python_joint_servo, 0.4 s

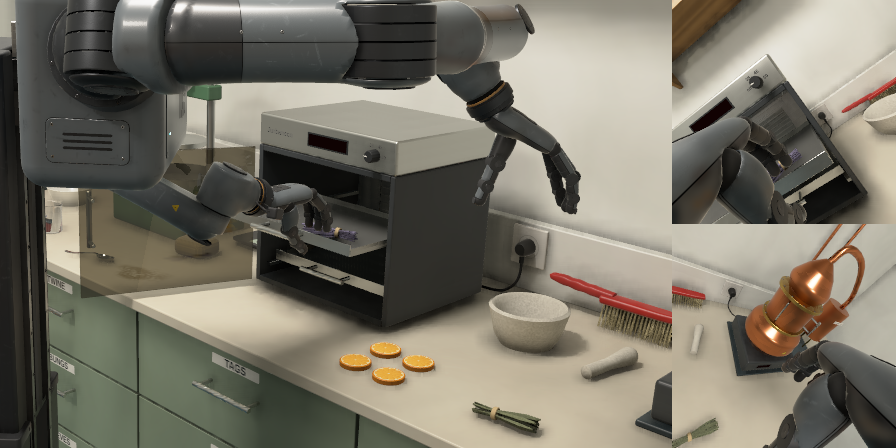R joints 89 36 -76 84 -120 73 -109, 603 51 371, 0 0 -100, 100 0 0, 96, tips 17 -13 122, 29 106 123, 6 107 125, -18 107 121. L joints -52 34 -14 126 -61 -56 106, 319 407 200, 38 34 -86, -57 -65 -51, 43, tips 16 -17 124, 26 -76 125, 6 -76 125, -15 -76 121. Torso joints 929. Camera 284 -1281 704, 4 96 -27, 100 -3 5
right.servo_j([1.545, 0.633, -1.326, 1.462, -2.097, 1.279, -1.907])
right.gripper.move(0.096)
right.move_thumb(0.017, -0.013, 0.122)
right.move_index(0.029, 0.106, 0.123)
right.move_middle(0.006, 0.107, 0.125)
right.move_ring(-0.018, 0.107, 0.121)
left.servo_j([-0.899, 0.591, -0.238, 2.203, -1.065, -0.983, 1.856])
left.gripper.move(0.043)
left.move_thumb(0.016, -0.017, 0.124)
left.move_index(0.026, -0.076, 0.125)
left.move_middle(0.006, -0.076, 0.125)
left.move_ring(-0.015, -0.076, 0.121)
torso.move(0.929)

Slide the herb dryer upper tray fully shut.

right.servo_j([1.544, 0.631, -1.327, 1.461, -2.098, 1.279, -1.906])
left.servo_j([-0.841, 0.572, -0.271, 2.069, -1.186, -0.951, 1.949])
left.move_thumb(0.017, -0.017, 0.124)
left.move_middle(0.006, -0.075, 0.125)
left.move_ring(-0.015, -0.075, 0.121)
